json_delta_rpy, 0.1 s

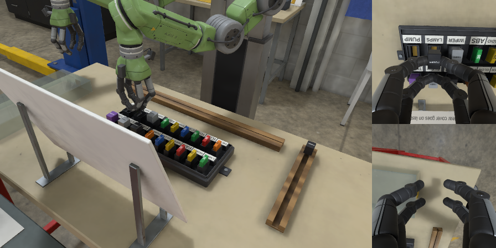R 414 -450 116, 0 0 -100, -98 -17 0, 32, tips 18 -24 146, 18 24 146, -18 24 146, -18 -24 146. L 536 -23 93, 0 0 -100, 1 100 0, 14, tips 18 15 145, 18 -15 146, -18 -5 145, -18 3 145. Base. Camera 1042 455 530, -69 -42 -59, -54 84 4

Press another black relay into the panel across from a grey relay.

{"right": {"position": {"x": 0.1, "y": -0.3, "z": -0.2}}, "left": {"position": {"x": 0.0, "y": -0.1, "z": -0.6}, "grip": 0.00, "thumb": {"thumb_x": -0.1, "thumb_y": 0.6, "thumb_z": 1.6}}}
